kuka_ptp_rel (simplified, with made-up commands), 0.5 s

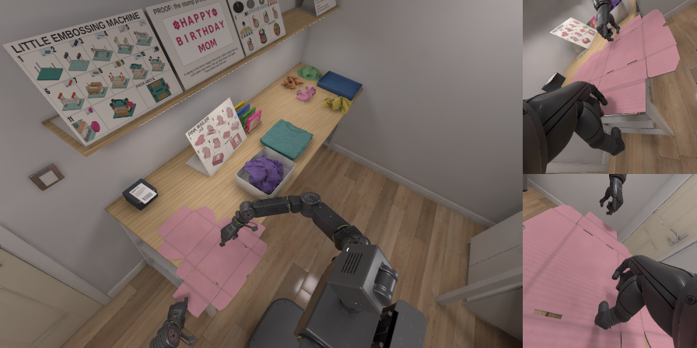R joints 61 36 -75 84 93 -51 -37, 543 -68 32, -1 8 -100, 28 96 8, 28, tips 13 11 91, 13 67 92, 6 37 63, -8 34 56, -18 33 50. L joints 49 68 -67 98 102 -43 -42, 492 268 32, 1 -9 -100, -55 83 -8, 29, tips 13 -11 90, 13 -68 92, 6 -37 63, -9 -34 55, -18 -33 50. Torso joints 738. Base. Camera 246 322 1169, 28 -57 -77, -82 -56 12

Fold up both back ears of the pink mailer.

R: PTP_REL {A1 0.24, A2 0.00, A3 -0.16, A4 0.06, A5 0.08, A6 0.02, A7 0.14}
R: GRIP(28.4)
L: PTP_REL {A1 -0.41, A2 0.13, A3 0.62, A4 0.34, A5 -0.27, A6 -0.20, A7 0.28}
L: GRIP(29.2)
SET_torso({t1 -13.7})
